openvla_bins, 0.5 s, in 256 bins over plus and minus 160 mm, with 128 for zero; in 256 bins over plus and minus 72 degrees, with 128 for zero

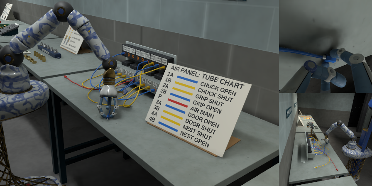R -153 108 1385, -2 100 -2, -2 -2 -100, 28, tips 0 28 102, 17 9 146, -17 10 147. Base. Camera 609, 2 -93 -36

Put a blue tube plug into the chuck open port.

128 128 128 128 128 128 8 128 128 128 111 118 119 143 119 119 128 128 128
